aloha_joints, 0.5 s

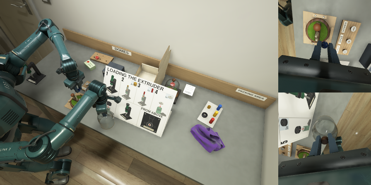R joints 101 12 -92 65 -79 94 -126, 543 -42 156, -2 1 -100, 0 -100 -1, 20. L joints 116 41 -111 115 -71 84 30, 385 161 125, -7 6 -100, 62 78 0, 19. Torso joints 307. Base. Camera 658 -515 939, 9 59 -80, 99 -14 0
[2.018, 0.717, -1.931, 2.009, -1.246, 1.464, 0.523, 0.17, 1.757, 0.203, -1.610, 1.132, -1.383, 1.649, -2.208, 0.18, 0.307, 0.000, 0.000, 0.000]

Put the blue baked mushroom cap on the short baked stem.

[1.975, 0.639, -1.929, 2.016, -1.265, 1.402, 0.674, 0.00, 1.758, 0.204, -1.609, 1.133, -1.383, 1.649, -2.207, 0.00, 0.307, 0.000, 0.000, 0.000]
